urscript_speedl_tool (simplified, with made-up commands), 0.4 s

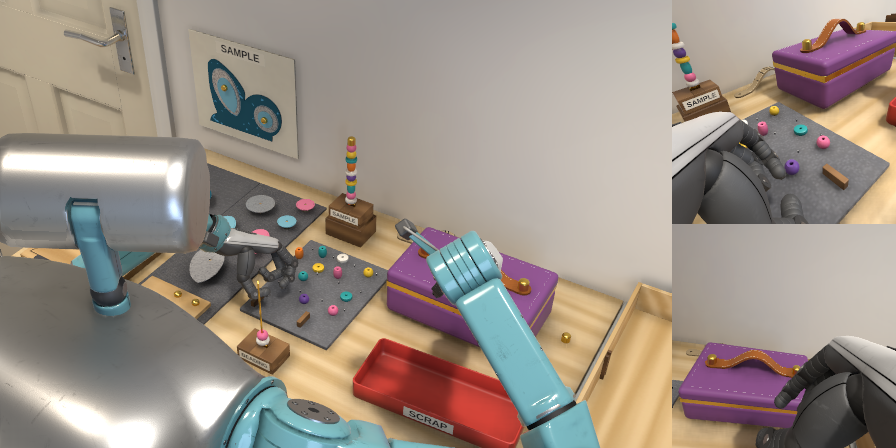R 158 805 903, -31 87 39, 78 0 63, 13, tips 15 27 124, 16 67 126, 6 44 74. L -107 985 1082, 34 84 -43, -78 -1 -63, 9, tips 18 -29 107, 18 -64 108, 6 -44 74. Base. Camera 1026, 0 61 79, 100 0 0

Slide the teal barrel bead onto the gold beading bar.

right: speedl(in_tool([0.000, 0.000, 0.000, 0.00, 0.00, 0.00]), a=5)
right: rq_move(220)
right: set_thumb([0.000, 0.000, 0.000])
right: set_index([0.000, 0.000, 0.000])
right: set_middle([0.000, 0.000, 0.000])
left: speedl(in_tool([-0.094, -0.191, -0.046, 0.13, 0.06, -0.18]), a=5)
left: rq_move(229)
left: set_thumb([0.000, 0.000, 0.000])
left: set_index([0.000, 0.000, 0.000])
left: set_middle([0.000, 0.000, 0.000])
set_base([0.000, 0.000, 0.000])
